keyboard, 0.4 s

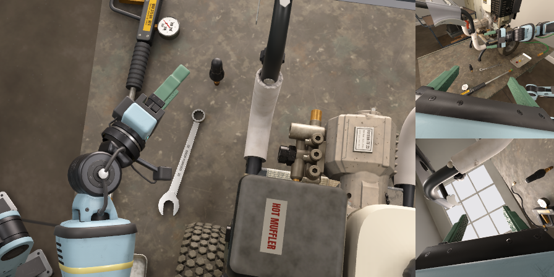R -69 804 366, 58 15 80, -28 96 2, 78. L -357 655 599, 70 50 -51, -68 24 -70, 110. Camera 1134, -2 95 32, 100 2 0

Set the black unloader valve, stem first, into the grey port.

R> d18 f71 w54 k2 e16 j36 x5
